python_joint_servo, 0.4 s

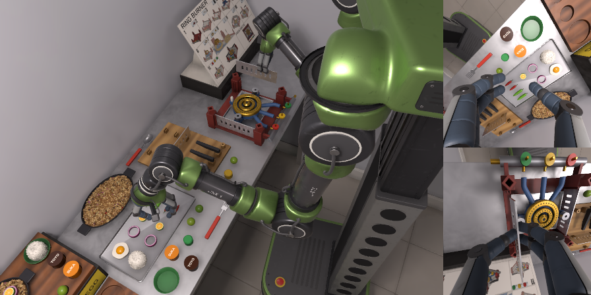R joints 32 -7 123 -25 -99 -119, 364 -419 1033, 11 18 -98, 14 97 19, 0, tips 0 -6 143, 12 7 146, -12 6 146. L joints 4 2 119 -19 -85 -155, 502 283 1073, 0 0 -100, 84 55 0, 39, tips 0 28 145, 12 -28 146, -12 -27 147. Torso joints 786. Base. Camera 102 649 2011, 25 -54 -80, -95 -31 -9
right.servo_j([0.560, -0.121, 2.140, -0.436, -1.720, -2.085])
right.gripper.move(0.000)
right.move_thumb(0.000, -0.006, 0.143)
right.move_index(0.012, 0.007, 0.146)
right.move_middle(-0.012, 0.006, 0.146)
left.servo_j([0.066, 0.027, 2.081, -0.323, -1.477, -2.703])
left.gripper.move(0.039)
left.move_thumb(0.000, 0.028, 0.145)
left.move_index(0.012, -0.028, 0.146)
left.move_middle(-0.012, -0.027, 0.147)
torso.move(0.786)
base.move(0.000, 0.000, 0.000)

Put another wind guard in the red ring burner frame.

right.servo_j([0.582, -0.137, 2.112, -0.440, -1.688, -2.060])
right.move_thumb(0.000, 0.027, 0.119)
right.move_index(0.012, -0.021, 0.128)
right.move_middle(-0.012, -0.024, 0.126)
left.move_index(0.012, -0.027, 0.147)
left.move_middle(-0.012, -0.028, 0.147)
